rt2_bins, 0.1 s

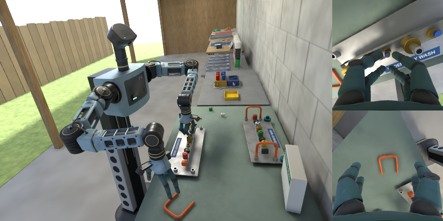R 459 -417 1020, 0 1 -100, -91 42 0, 112, tips 18 -65 131, 19 65 131, -19 65 131, -19 -65 131. L 368 83 929, 0 0 -100, -24 -97 0, 17, tips 19 16 130, 19 -17 131, -19 -12 131, -19 10 132. Base. Camera 797 -918 1607, -44 79 -43, 89 43 -12

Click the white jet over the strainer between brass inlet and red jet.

0 128 128 128 128 128 128 0 128 128 128 128 128 128 128 128 128 128 128 128 128 128 134 128 128 128 209 128 128 128 128 128 128 128 128 128 128 128 128 128 128 128
